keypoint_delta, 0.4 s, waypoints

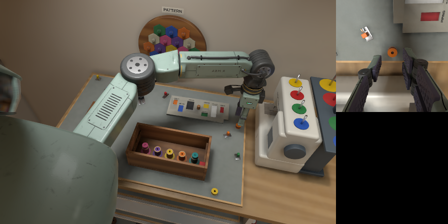R 272 716 593, 0 100 1, 23 0 97, 36. Base. Camera 788, 0 76 65, 100 0 0

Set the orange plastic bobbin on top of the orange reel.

R499533501500500500500500500 B500500500
